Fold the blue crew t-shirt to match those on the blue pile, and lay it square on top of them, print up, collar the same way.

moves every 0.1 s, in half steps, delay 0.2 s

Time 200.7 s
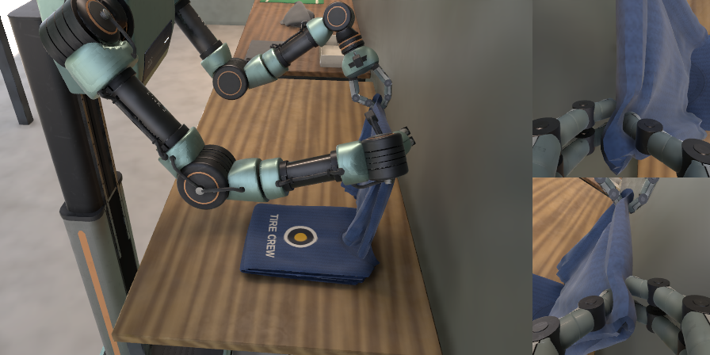C535 R567631464529543586582443500003t500490643i512510645m488510645e472624425 L570631512544578455415552507002t500508642i512489645m488489645e477627544

hold
hold
hold
hold
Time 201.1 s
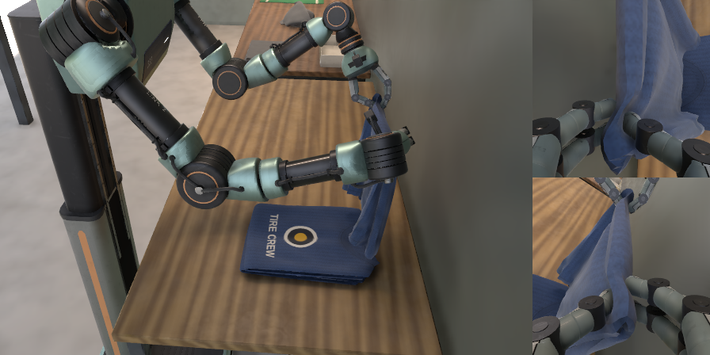C535 R567631464529543586582443500003t500490643i512510645m488510645e472624425 L570631513543578455415552507002t500508642i512489645m488489645e477627544

hold
hold
hold
hold
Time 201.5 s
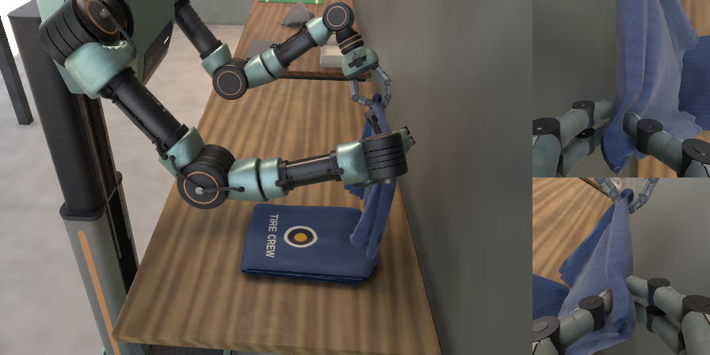C535 R567631464529543586582443500003t500490643i512510645m488510645e472624425 L570631512544578455415552507002t500508642i512489645m488489645e477627544

hold
hold
hold
hold
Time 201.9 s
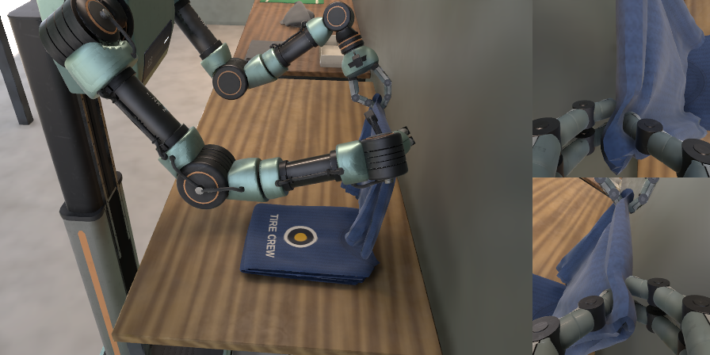C535 R567631464529543586582443500003t500490643i512510645m488510645e472624425 L570631512543578455415552507002t500508642i512489645m488489645e477627544

hold
hold
hold
hold
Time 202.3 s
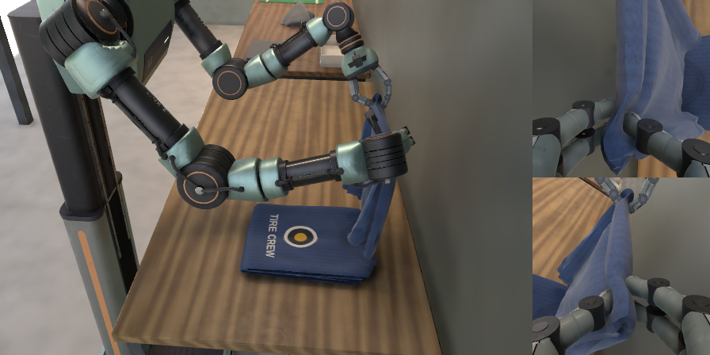C535 R567631464529543586582443500003t500490643i512510645m488510645e472624425 L570631512544578455415552507002t500508642i512489645m488489645e477627544

hold
hold
hold
hold
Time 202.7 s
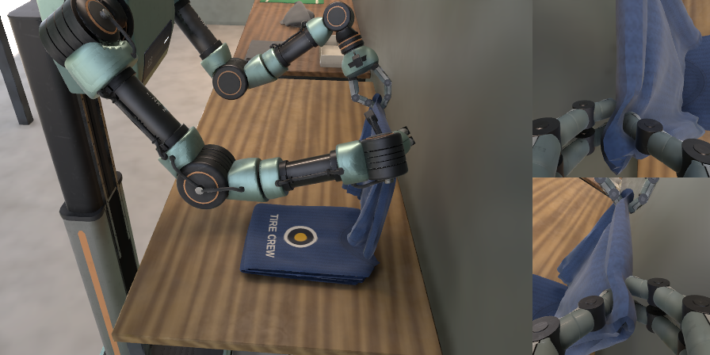C535 R567631464529543586582443500003t500490643i512510645m488510645e472624425 L570631512544578455415552507002t500508642i512489645m488489645e477627544

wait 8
R499498499 L500498500
R501498496 L501498499
R506498494500502500500 L506498497
R508498494 L508498497
R513498495 L513498495
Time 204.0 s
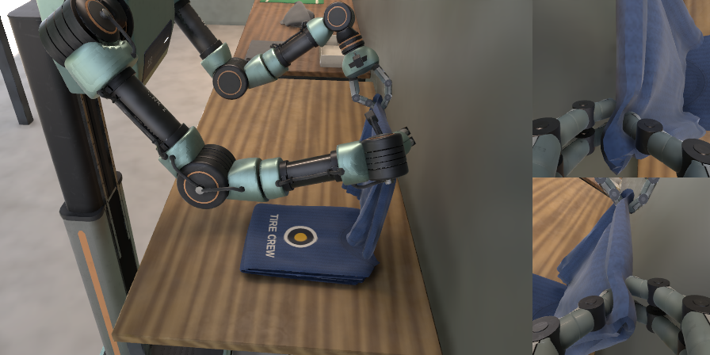C535 R567631463529543586582443500003t500490643i512510645m488510645e473623425 L571631512543578455415552507002t500508642i512489645m488489645e477627544

R515500495 L518500495
R523500494 L524502495
R527502492 L527502495
R531502494 L530504492
